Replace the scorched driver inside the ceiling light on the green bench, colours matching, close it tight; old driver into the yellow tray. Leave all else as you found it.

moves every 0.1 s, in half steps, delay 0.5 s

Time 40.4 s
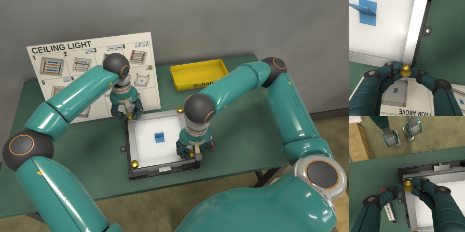C554 R516663337500600500401500485015t500484645i512517646m488515646e574617381 L462665373499600500408499461015t500516645i512484646m488485646e423609309

hold
R500488500500534500500t500514494i500490496m500491497 L500490500500526500500
R501478503500570500500t500512495i500491496m500492497 L500480500500554500500t500490497i500509497m500507498
R509476510500588500500t500511496i500492497m500493498e523462496 L494474498500572500500t500491497i500508497m500506498
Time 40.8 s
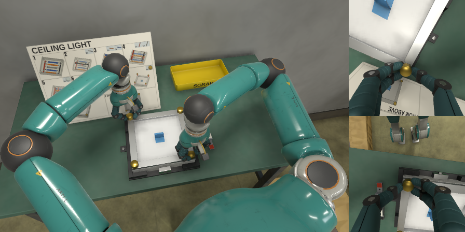C554 R516663336500600500406500465015t500484645i512517646m488515646e573618380 L462664373500600500417500444015t500516645i512484646m488485646e423608309

R521478519501596503500t500510496m500494498 L488476493499582502500m500505498e497490492
R539486534501600503500t500509496i500492497 L475486486499586502500m500506498
R554494548500602500500t500509497i500493498m500494498 L467492481500590500500
R562502556500602500500t500508497 L462504477500590500500
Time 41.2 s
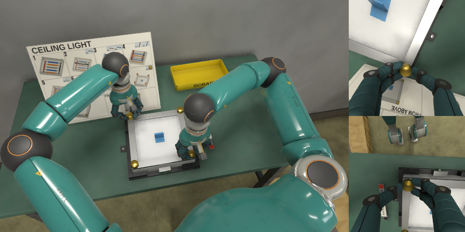C554 R516661337500600500402500481015t500484645i512517646m488515646e574617380 L462663373500600500411500455015t500516645i512484646m488485646e423608309

R562500558502602501500m500495498 L461500479500588500500
R562500556500602500500 L461502479499588502500
R562500556500604500500e589490474 L463502480500590500500
R559502554500602500500e580490470 L467508481500590500500
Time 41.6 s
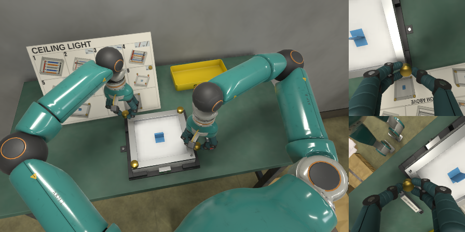C554 R524658344500600500420500560015t500484645i512517646m488515646e588610380 L457659370500600500403500524015t500517645i512484646m488485646e420607305

R551506547503600499500e570494473 L472514483500588500500
R542516537503602499500e553498477 L475522486499590502500
R531526527500602500500 L482528491502590501500
R517536517500602500500 L488536493502588501500
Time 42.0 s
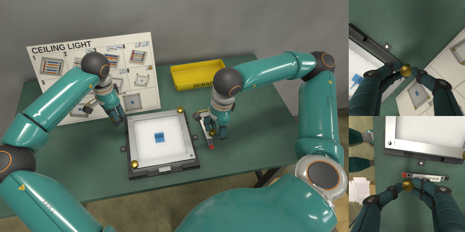C554 R538658356500600499485501599016t500484645i512518646m488516646e609609376 L448659366500600500439500579015t500517645i512484646m488485646e415610299

R509542510503602499500 L493544495499588502500
R503546503503602499500 L496548499500588500500t500492497i500507497m500505498e494520498
R502548501502600501500 L500548500500584500500e496518500
R500544500502590501500e499506502 L500540500500568500500e495516502
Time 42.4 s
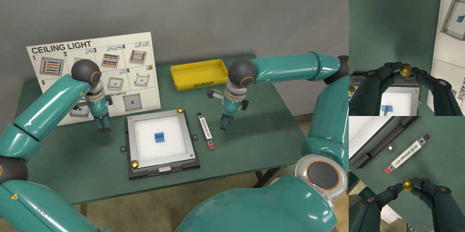C554 R547661365500600499558501581016t500484645i512518646m488516646e621608371 L443664363500600500501500600015t500517645i512484646m488485646e411613295

R500536500500574500500 L500530500500548500500
R498526499500542500500 L500522500500524500500
R501520498500514500500 L500516500
R500510500 L500508500
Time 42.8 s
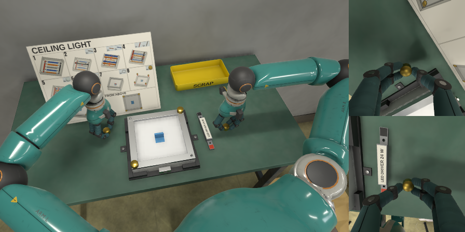C554 R548671366500600500598500519016t500484645i512518646m488516646e623611371 L442674362500600500561500579016t500517645i512484646m488484646e410618295

hold
L500502500500500500500
hold
Rt500506498i500495498m500496499 Lt500494498i500506498m500504498
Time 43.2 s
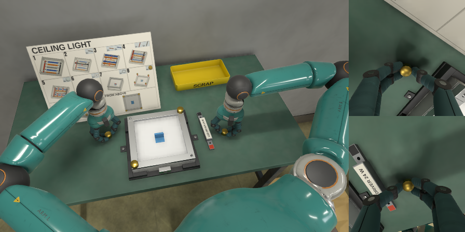C554 R548677366500600500599500484016t500484645i512518646m488516646e622612371 L442679362500600499577500563016t500517645i512484646m488484646e409620295

Rt500502500i500498500m500499500 Lt500498500i500502500m500501500
Rt500499500i500501500m500501500 Lt500501500i500499500m500499500
Rt500498500i500502500m500502500 Lt500503500i500498500m500498500
Rt500497500i500503500m500503500 Lt500504500i500497500m500497500
Rt500496500i500504500m500504500 Lt500504500i500496500m500497500
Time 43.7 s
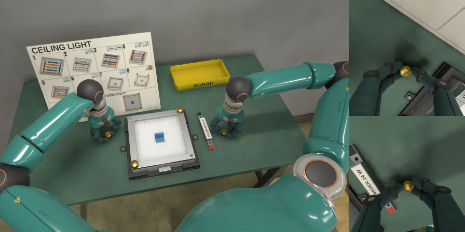C554 R548678366500600500599500484016t500484645i512518646m488516646e622613371 L442679362500600500578500563016t500516645i512483646m488484646e409620295

Ri500504500m500504500 Lm500497500
Lt500503500m500497500
Ri500502500m500502500 Lt500503500i500497500m500497500
hold
R500498500500502500500t500497500i500504500m500504500 L498498499500502500500t500506501i500494501m500495501
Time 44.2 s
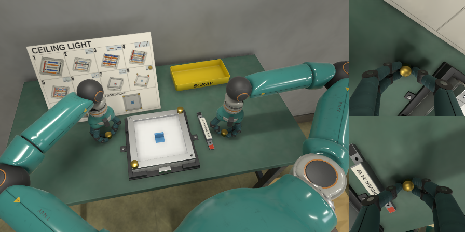C554 R548678366500600500599500484021t500481646i512520646m488518647e622613371 L442679362500600500578500563020t500519645i512481646m488482646e409620295

R500488500500510500500t500496500i500504500m500505500 L498480499500514500500t500506501i500494501m500494501
R500472500500518500500i500504500 L500456500500528500500t500504501i500494501m500494501
R500452500500530500500i500503500m500503500 L501428498500548500500t500501500
R500438500500540500500i500499500m500500499 L502414494500564500500t500499500i500501500m500500501
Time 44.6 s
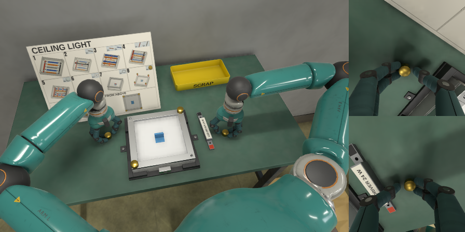C554 R548678366500600500599500484027t500478646i512523646m488521647e622613371 L442679362500600500577500563025t500521645i512479646m488480646e409620295

R497430501500550500500i500497500m500499500 L512420485500582500500i500503500m500502500
R490430505501556498500m500498500 L523440472500594500500
R469442514501562498500e465472508 L532466461500600500500e494482487
R447458521502566501500e447474516 L537484454500602500500
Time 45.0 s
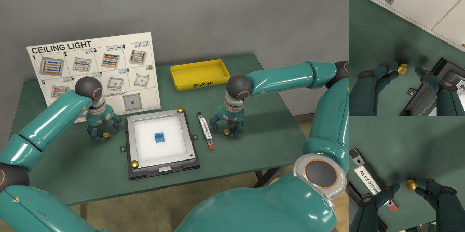C554 R548673366500600500597500475035t500475646i512528647m488526647e623611370 L442672362500600500586500551036t500527646i512473647m488474647e410617295

R437480525502562501500i500499500 L540496451500600500500
R431496529501556498500 L541500449500602500500
R428502531500552500500 L542502452500602500500
R427502530502554501500 L543500450500602500500
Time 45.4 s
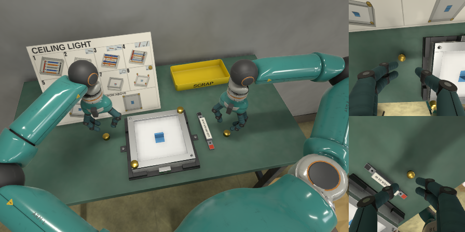C554 R547659367500600500580500440034t500475646i512526646m488525646e619605370 L446657358500600500599500489034t500526646i512475647m488475647e410612292

R429500529502554501500 L543500450498600499500e496504494
R430500527502552501500 L543500450498602499500e499500497
R432500526502550501500 L543502450500602500500e502500501
R437500525502546501500 L542502452500600500500
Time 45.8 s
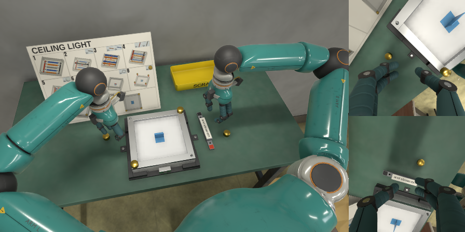C554 R533655373501600499545499411033t500475646i512525646m488524646e604603375 L454656347500600500564501423034t500526646i512475647m488475647e408613289

R452500520502536501500 L535500458498586499500
R466500515502526501500 L528500466498568499500
R484502509 L516500480500538500500
R495500502e497490497
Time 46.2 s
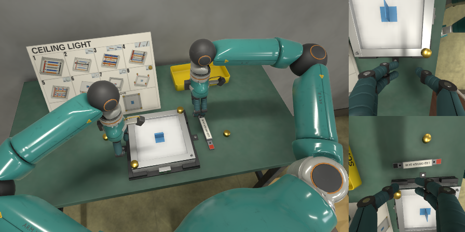C554 R519655378500600499511499401033t500475646i512524646m488524646e593603377 L462656337500600500502500400034t500526646i512475647m488475647e407613289

Re501494498
hold
hold
R500508500500528500500t500501499 L500510500500506500500t500499500i500501500m500501500
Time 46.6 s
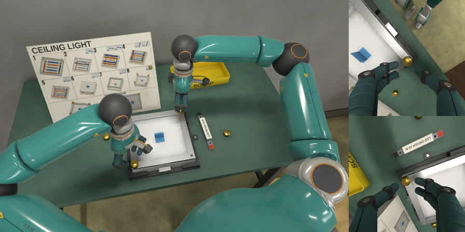C554 R508655383501600500483500401033t500475646i512524646m488524646e582602378 L470656328500600500441500419034t500526646i512475647m488475647e408615290

R500518500502556501500t500501500i500499500m500499500 L498520499500510500500m500502500
R501524503502572501500 L498524499500512500500
R501524503501578503500 L497524501500510500500i500501500
R502526501499578502500 L500522500500508500500
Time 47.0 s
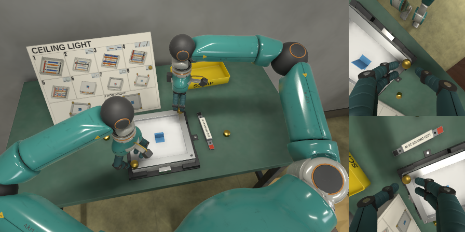C554 R507655383500600500482500402033t500475646i512524646m488524646e581602377 L470656327500600500437500422034t500526646i512475647m488475647e408615290

R503526499500574500500e501494498 L500520500500508500500
R501522498500564500500e499492497 L500518500500506500500
R498518499502554501500t500505500i500496500m500496500e498498499 L500516500500506500500t500496500i500504500m500505500
R500512500500532500500 L500510500t500495500i500505500
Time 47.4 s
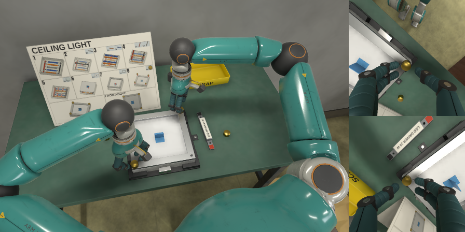C554 R507659383500600500443500418031t500475646i512524646m488524646e582602378 L470660327500600500432500427032t500525646i512476647m488476647e407618290

R500504500500510500500t500506500i500496500m500496500 Lt500495500i500505500m500506500
Rt500506500i500496500m500496500 Lt500495500i500505500m500506500
R500500500500500500500t500506500i500496500m500496500 Lt500495500i500505500m500506500
Rt500500499i500496500m500496500 Lt500495500i500505500m500501500
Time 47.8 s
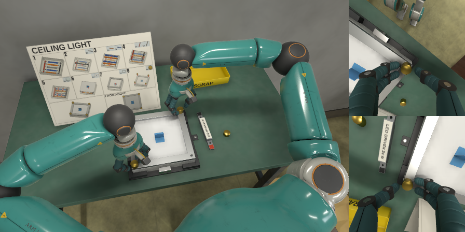C554 R508664383500600500410500457031t500476646i512524646m488523646e582602377 L470665327500600500428500431031t500525646i512477647m488477647e407620290

Rt500499499i500495500m500495500 Lt500500499i500506500
Ri500495500m500501500 Lt500493497i500504498m500507497
Rt500501500i500500499m500499500 Lt500488495i500508496m500512496
Rt500508498i500497499m500496499 Lt500487495i500508496
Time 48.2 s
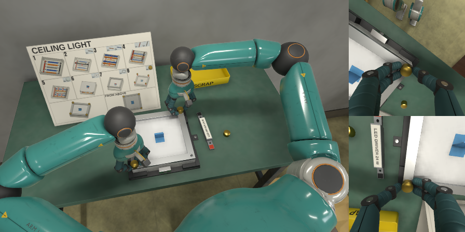C554 R508665383500600500406500466021t500481646i512519646m488519646e582602377 L470665327500600500427500432020t500519646i512482647m488482647e407620290

Rt500513495i500493497m500491497
Rt500511496i500493498m500492497
Rt500511496i500492497m500491497
hold
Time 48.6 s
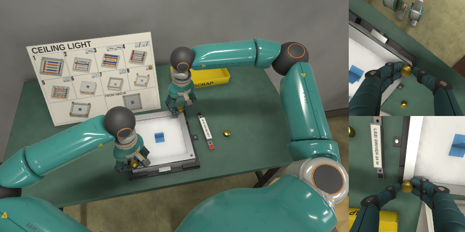C554 R507665383500600500406500466019t500480646i512516646m488517647e581602377 L470665327500600500427500431016t500517645i512485646m488484647e407620289

Rt500511496
Rt500512495
Ri500492497m500491497
Rt500515494i500490496m500489496 Lt500486495i500510497m500512496
R500500500500496500500t500522490i500484494m500483493 L500500500500496500500t500480491i500514494m500517493
R500500500500492500500t500524489i500483493m500482492 L500500500500492500500i500515494
R500498500500488500500t500524488i500482492m500481492 L500500500500488500500t500480491
R498498499500476500500t500525488i500481492m500481492 L500500500500476500500m500517493e499490497
R498498499500444500500t500525487m500480491 L500498500500442500500
R498498499498410499500 L500498500498410499500
